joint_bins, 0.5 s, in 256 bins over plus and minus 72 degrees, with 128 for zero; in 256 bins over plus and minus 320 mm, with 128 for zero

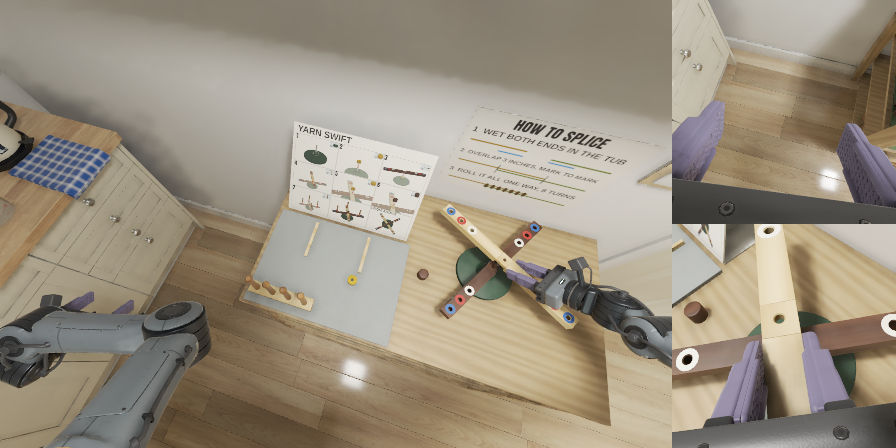R joints 39 80 -91 83 5 27 -118, 449 -481 137, 60 50 -63, 65 -76 0, 32. L joints 39 0 94 91 55 -94 19, 338 598 127, 67 -1 -74, -16 -98 -13, 94. Torso joints 717. Camera 221 2 888, 43 1 -90, 3 -100 0

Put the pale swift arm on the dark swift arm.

127 126 128 126 129 128 128 0 128 128 128 128 128 128 128 255 128
